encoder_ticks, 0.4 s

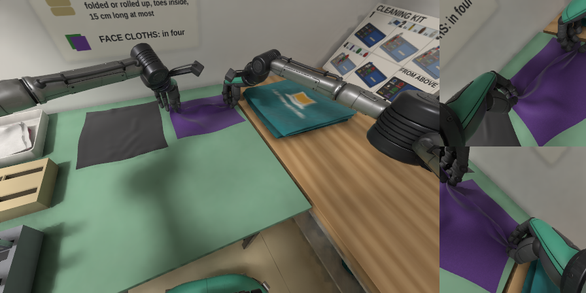R joints 89 35 -81 65 77 -49 10, 707 -162 817, -1 5 -100, 92 38 1, 12, tips 16 35 123, 21 61 125, 4 63 125, -12 60 122, -27 62 109. L joints 99 23 -94 76 59 -62 62, 668 37 843, -3 -4 -100, -100 2 2, 0, tips 16 -45 122, 23 -55 125, 4 -56 124, -13 -51 122, -27 -53 109. Torso joints 179. Base. Head -10 38. Camera 173 -15 1218, 63 -14 -76, -17 -98 4
3056,2444,1125,2792,2921,1493,2159,12,16,35,123,21,61,125,4,63,125,-12,60,122,-27,62,109,3174,2307,977,2910,2720,1341,2751,0,16,-45,122,23,-55,125,4,-56,124,-13,-51,122,-27,-53,109,179,0,0,2048,1935,2481

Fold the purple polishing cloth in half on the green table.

3056,2446,1125,2795,2920,1492,2162,0,17,48,119,21,53,122,4,59,123,-12,57,122,-27,58,109,3174,2307,977,2910,2720,1341,2751,0,19,-67,111,20,-40,118,4,-49,121,-13,-52,122,-27,-53,109,179,0,0,2048,1933,2481
